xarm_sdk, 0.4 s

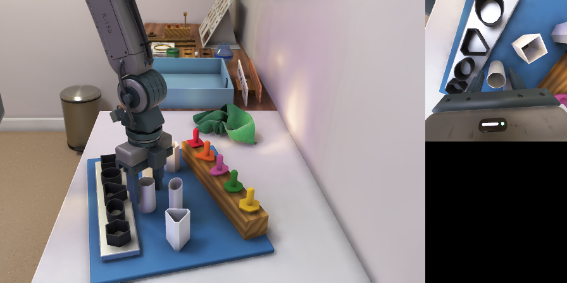R 484 -115 59, -1 1 -100, 80 60 -1, 54. Base. Camera 427 -801 552, 24 84 -48, 97 -26 3
arm.set_servo_cartesian([483.8, -114.8, 59.5, -179.6, -0.8, 126.6])
arm.set_gripper_position(420)
base.move(0.0, 0.0, 0.0)

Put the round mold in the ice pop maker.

arm.set_servo_cartesian([483.9, -114.7, 59.0, -179.7, -0.7, 126.7])
arm.set_gripper_position(242)
